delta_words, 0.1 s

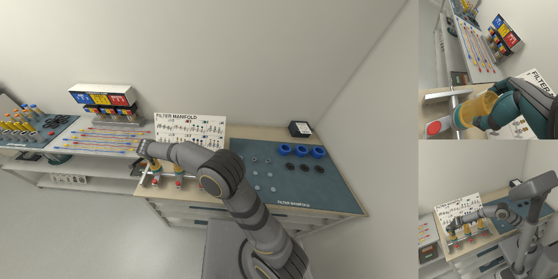R -283 574 404, 0 100 -1, -49 1 87, 40, tips 13 12 105, 18 65 105, 4 65 105. Base. Camera 1550, 0 73 69, 100 0 0

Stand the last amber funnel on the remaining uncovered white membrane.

R down 3 close 15t500509499i499495499m500497499 B500500500
